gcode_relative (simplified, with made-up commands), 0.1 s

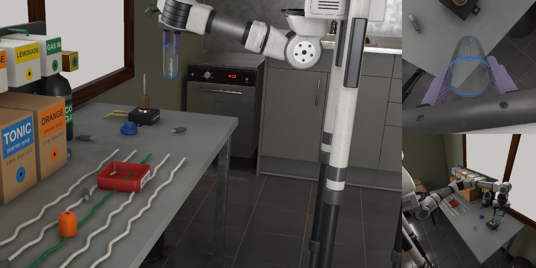R 689 -324 252, 0 0 -100, 71 -71 0, 55. Base. Camera 270 1542 547, 15 -94 -30, -98 -17 4

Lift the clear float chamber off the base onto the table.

G91 G1 X-2.6 Y-2.6 Z-7.4 A-0.1 B0.0 C-4.1 S49.0
